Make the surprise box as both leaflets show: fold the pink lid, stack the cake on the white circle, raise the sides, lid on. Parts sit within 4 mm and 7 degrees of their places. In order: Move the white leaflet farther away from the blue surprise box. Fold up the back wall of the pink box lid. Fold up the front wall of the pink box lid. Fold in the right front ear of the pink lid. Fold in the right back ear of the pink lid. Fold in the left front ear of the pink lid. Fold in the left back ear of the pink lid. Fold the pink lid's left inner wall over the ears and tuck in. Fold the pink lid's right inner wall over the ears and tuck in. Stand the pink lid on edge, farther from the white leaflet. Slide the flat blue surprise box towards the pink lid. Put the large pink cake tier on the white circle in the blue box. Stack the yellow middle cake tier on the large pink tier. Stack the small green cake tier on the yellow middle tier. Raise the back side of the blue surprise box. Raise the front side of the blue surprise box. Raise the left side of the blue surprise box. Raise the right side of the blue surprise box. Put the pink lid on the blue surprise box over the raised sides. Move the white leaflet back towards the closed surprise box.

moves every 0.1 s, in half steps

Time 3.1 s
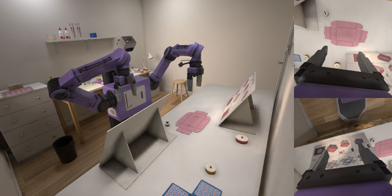C522 R466576438500600500571500571094e389549417 L566579463500600500571500571094e542533543

hold
R500496500 L500496500
R500488500e500488500 L500488500e500488500
R500474500e500474500 L500474500e500474500
R500460500e500458500 L500460500e500458500
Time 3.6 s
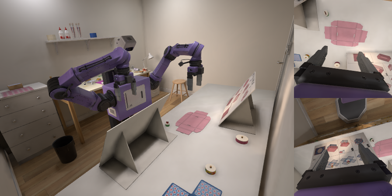C522 R466574437500600500571500571094e390547417 L566577463500600500571500571094e542531543

R500446500e500450500 L499446501e499450499
R500438500e500444503 L499438501e497446497
R500436500e502444504 L500436500e497446497
R500442500e500446503 L500442500e499448499
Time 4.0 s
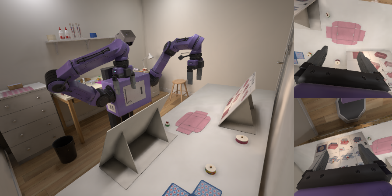C522 R466564437500600500571499571094e390538418 L566567463500600500571500571094e542523543

R499450501e500448500 L500448500e500450500
R500450500e500450500 L500450500e500448500
R500448500e500448500 L500448500e500448500
R500450500e500448500 L500450500e500448500
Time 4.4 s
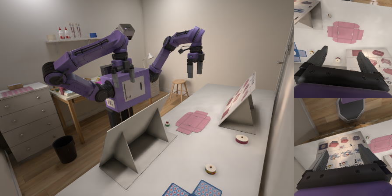C522 R466555437500600500571500571094e390529418 L566558463500600500571500571094e542514543

R499450501e500448500 L500450500e500448500
R499450501e500450500 L500450500e500448500
R500448500e500450500 L500450500e500448500
R500448500e500448500 L500448500e500448500
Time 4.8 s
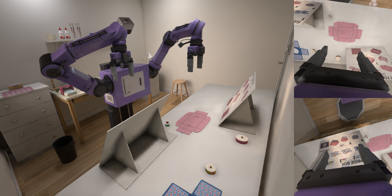C522 R466546438500600500571500571094e390520418 L566549463500600500571500571094e542505543

R500448500e500448500 L500448500e501448501
R500448500e500446500 L500446500e500448500
R500450500e501448499 L500448500e501448501
R500454500e500450497 L500454500e501448501
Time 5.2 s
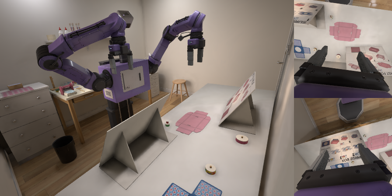C522 R466537437500600500571500571094e390511418 L566540463500600500571500571094e542496543

R500464500e498456496 L500464500e504452504
R500478500 L500478500
hold
hold
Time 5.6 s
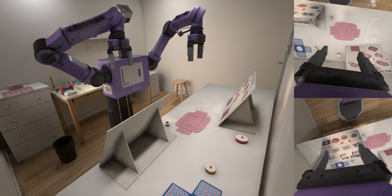C522 R466533438500600500571500571094e389505417 L566536463500600500571500571094e542490543

hold
hold
R504498496499502499500
R511500491496506496500
R519502483494510492500
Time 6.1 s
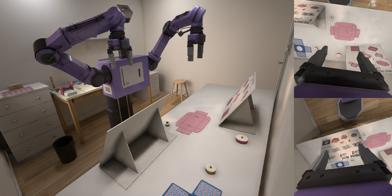C522 R466533437501600500571500570094e390505417 L566536463500600500571500571094e542490543

R528504474493514490500
R536506465491518486500
R543506458488522480500
R553506451487528476500
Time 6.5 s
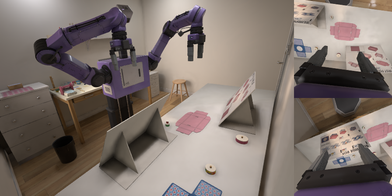C522 R472534431508599494578498563094e391506416 L566536463500600500571500571094e542490543

R559504443485532472500
R569502436486534468500
R575500430485536464500e507504493
R582496423486540456500e507504493
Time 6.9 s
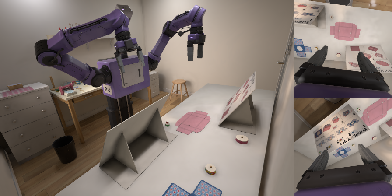C522 R483534421523596483588488547094e393507415 L566536463500600500571500571094e542490543

R587492420487542452500e508506491
R591488418490542446500e511510488
R594484418491540442500e512512487
R597478418496540438500e512512487
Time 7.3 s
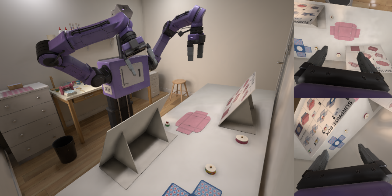C522 R498533407543585469590464526094e395508413 L566536463500600500571500571094e542490543

R597472421500536434500e514514486
R597468427504532429500e515516484
R596466434508528428500e514518483
R595464444514522425500e515518484
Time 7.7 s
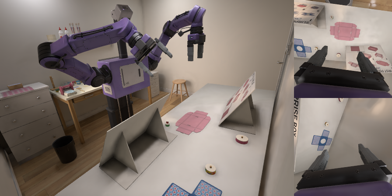C522 R515528394565564459573432507094e398510410 L566536463500600500571500571094e542490543

R592464455518514423500e515520484
R588464468524504423500e512520484
R580468482529494426500e514522483
R574476498535486431500e514522483
